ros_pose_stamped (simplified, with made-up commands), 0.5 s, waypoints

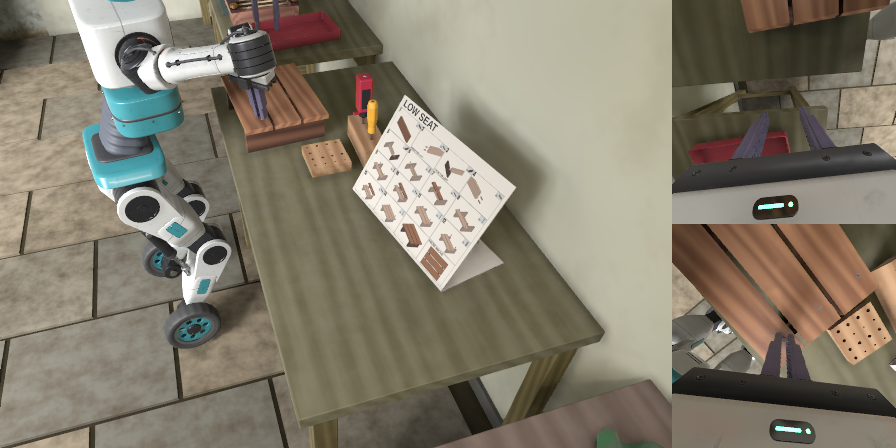R 342 -159 124, 14 11 -98, 58 -81 -1, 10. L 536 281 168, 0 0 -100, -100 10 0, 56. Base. Camera -66 -1475 998, 32 64 -70, 90 -44 0
right_pose: {position: {x: 0.3417, y: -0.1587, z: 0.1241}, orientation: {x: -0.948, y: -0.305, z: -0.084, w: 0.030}}
right_gripper: {position: 0.0096}
left_pose: {position: {x: 0.5359, y: 0.2812, z: 0.1679}, orientation: {x: 0.672, y: -0.740, z: -0.001, w: 0.001}}
left_gripper: {position: 0.0564}
base: {forward: 0.0000, left: 0.0000, turn_left: 0.000}

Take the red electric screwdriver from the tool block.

right_pose: {position: {x: 0.3427, y: -0.1588, z: 0.1364}, orientation: {x: -0.949, y: -0.303, z: -0.085, w: 0.027}}
right_gripper: {position: 0.0161}
left_pose: {position: {x: 0.5358, y: 0.2816, z: 0.1680}, orientation: {x: 0.672, y: -0.740, z: -0.001, w: 0.001}}
base: {forward: 0.0001, left: 0.0001, turn_left: 0.000}
